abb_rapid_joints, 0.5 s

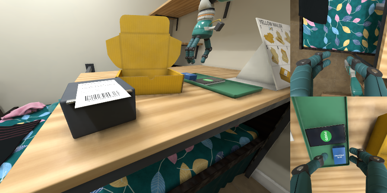R joints 87 88 -57 79 -84 95 108, 524 -475 945, -1 1 -100, 8 100 0, 53, tips 0 -36 145, 12 35 147, -12 35 146. L joints 118 101 -85 124 -80 80 -40, 437 321 984, 18 0 -98, 1 -100 0, 39, tips 0 29 145, 12 -28 146, -12 -28 146. Torso joints 416. Base. Head -26 24. Camera 183 -41 980, 82 -40 -41, -44 -90 0
T_ROB_R: MoveAbsJ [86.7,87.9,-56.7,79.1,-83.7,94.9,108.5], vmax, fine, tool0;
T_ROB_R: g_MoveTo 53.3;
T_ROB_R: Set_thumb [0.0,-35.7,145.3];
T_ROB_R: Set_index [11.5,34.7,146.5];
T_ROB_R: Set_middle [-11.5,34.6,146.5];
T_ROB_L: MoveAbsJ [118.1,100.5,-84.8,124.5,-80.0,80.4,-39.8], vmax, fine, tool0;
T_ROB_L: g_MoveTo 39.3;
T_ROB_L: Set_thumb [0.0,28.7,145.1];
T_ROB_L: Set_index [11.5,-27.7,146.3];
T_ROB_L: Set_middle [-11.5,-27.8,146.1];
Set_torso [415.6];
Set_base [0.0,0.0,0.0];
Set_head [-26.0,24.0];

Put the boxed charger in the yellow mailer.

T_ROB_R: MoveAbsJ [90.2,79.1,-57.8,65.4,-88.6,96.1,100.8], vmax, fine, tool0;
T_ROB_R: g_MoveTo 54.0;
T_ROB_R: Set_thumb [0.0,-36.1,145.5];
T_ROB_R: Set_index [11.5,35.1,146.6];
T_ROB_R: Set_middle [-11.5,35.0,146.5];
T_ROB_L: MoveAbsJ [118.1,100.5,-84.8,124.3,-80.0,80.4,-39.9], vmax, fine, tool0;
T_ROB_L: g_MoveTo 39.7;
T_ROB_L: Set_thumb [0.0,29.0,145.2];
T_ROB_L: Set_index [11.5,-28.4,146.2];
T_ROB_L: Set_middle [-11.5,-28.3,146.1];
Set_head [-26.0,24.2];
